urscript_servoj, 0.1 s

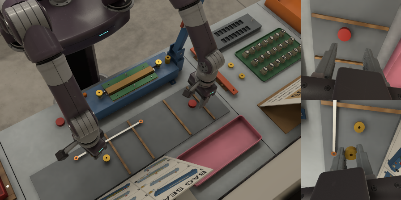R joints -1 37 24 76 0 43 -107, 520 -184 89, -1 0 -100, 96 30 -1, 23. L joints 6 43 22 71 0 45 84, 540 239 79, 0 0 -100, 100 0 0, 52. Torso joints 682. Base. Camera 868 -244 973, -40 32 -86, 56 83 5
servoj([-0.0104, 0.6508, 0.4266, 1.3282, 0.0025, 0.7452, -1.8624]) # right
rq_move(194) # right
servoj([0.1071, 0.7460, 0.3863, 1.2306, 0.0058, 0.7811, 1.4582]) # left
rq_move(115) # left
set_torso([0.682])
set_base([0.000, 0.000, 0.0000])

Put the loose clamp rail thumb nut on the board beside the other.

servoj([0.0290, 0.7677, 0.4312, 1.2484, -0.0063, 0.6944, -1.6593]) # right
rq_move(255) # right
servoj([0.1075, 0.7459, 0.3863, 1.2307, 0.0056, 0.7819, 1.4580]) # left
set_base([0.000, 0.000, 0.0001])
